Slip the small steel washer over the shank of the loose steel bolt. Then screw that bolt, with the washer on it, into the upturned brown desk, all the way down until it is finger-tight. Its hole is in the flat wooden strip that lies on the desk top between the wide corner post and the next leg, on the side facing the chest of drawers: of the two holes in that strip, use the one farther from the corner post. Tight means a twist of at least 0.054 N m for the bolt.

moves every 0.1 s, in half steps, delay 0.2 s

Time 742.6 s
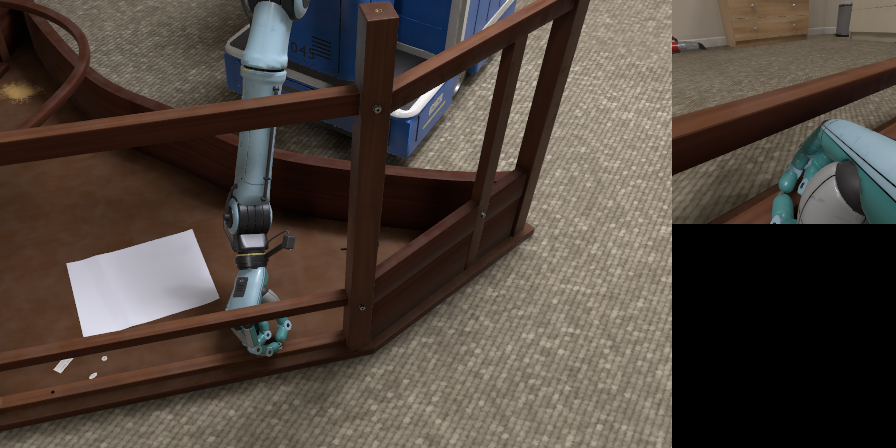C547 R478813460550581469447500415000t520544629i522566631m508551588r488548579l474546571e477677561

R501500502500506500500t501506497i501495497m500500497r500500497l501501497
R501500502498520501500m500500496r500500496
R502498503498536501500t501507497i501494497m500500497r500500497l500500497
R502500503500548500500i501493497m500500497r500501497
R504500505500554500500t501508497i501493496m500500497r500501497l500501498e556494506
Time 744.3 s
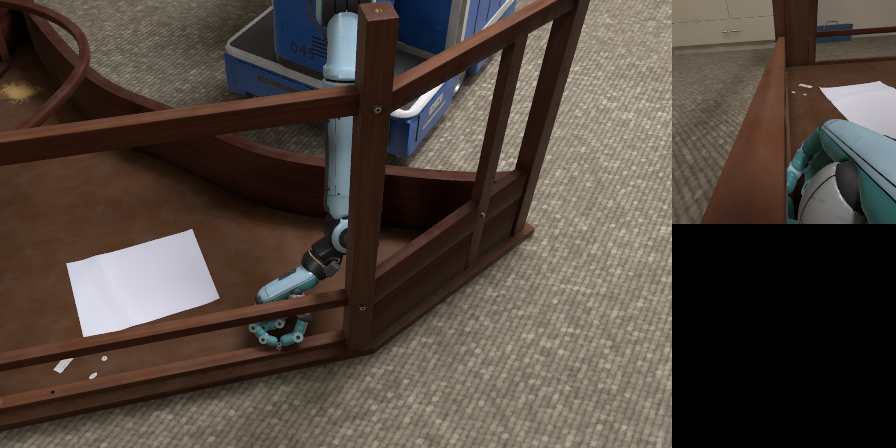C547 R478813461496580440400500506000t521543628i524565631m508553577r488551568l474549562e508678554

R497502500500502500500
hold
R500502503t503511494i502490494
Rt501504498i501497498
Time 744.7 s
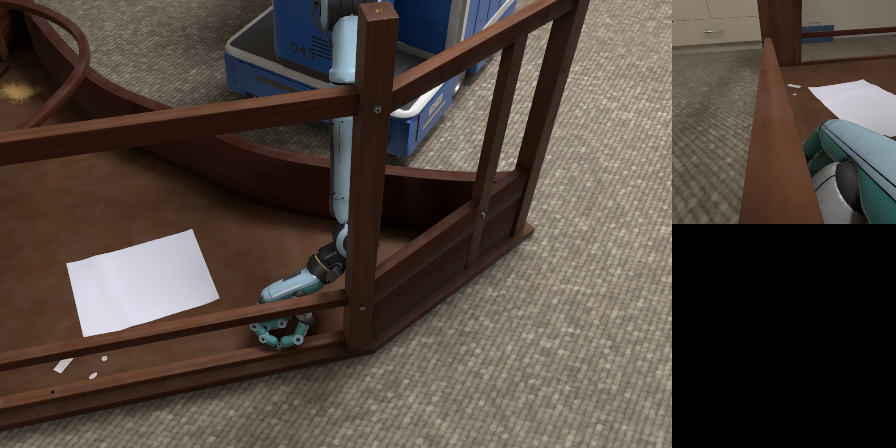C547 R478813460492581441401500513000t520543629i522565630m508553575r488551567l474549561e509680554

R500502503500498500500t499500500i500501500
Rt499499500
R497500500500494500500t499498500
R495498497500474500500i500502500
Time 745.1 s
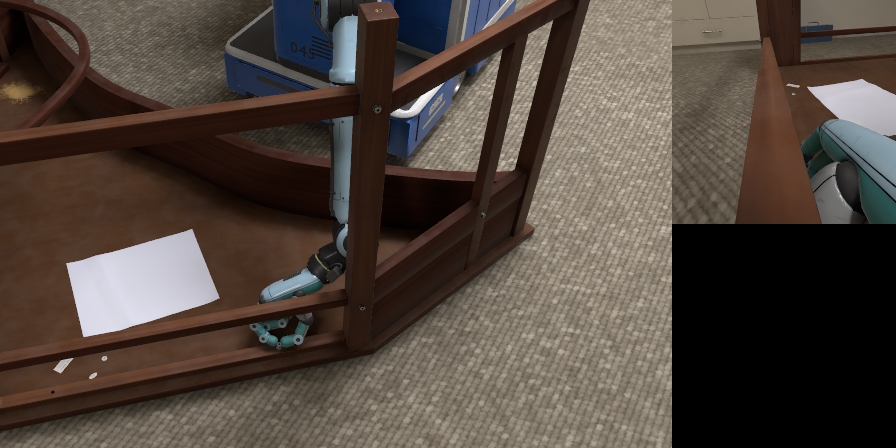C547 R478813460492580441401500513000t521543629i522566630m508553575r488551567l474549561e509680554

R493498495500448500500t500496500i499504500e459472507
R495498497500430500500t500496500i499504500e439472520
R496500501500430500500
R496500501499434498500t501500500i500502500m500499506r500500504l500499502
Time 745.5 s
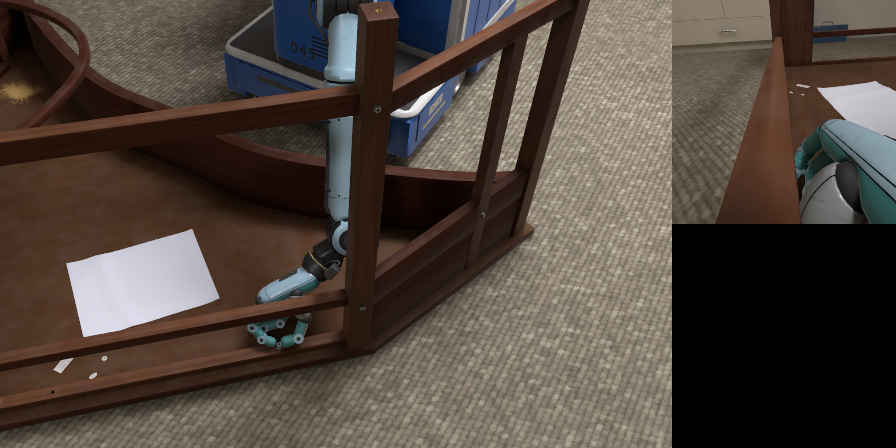C547 R477813460499580441400500501002t520541629i522568630m508553575r488551567l474549561e506677554

R496500501499440498500t501502499m500498508r500499504l501498506
R496500501499440498500m500498509r500498508l501499504
R496500498499442498500i500500499m499500507
R494500499500444500500t500501500m499501505r500501504l500500502e444516532
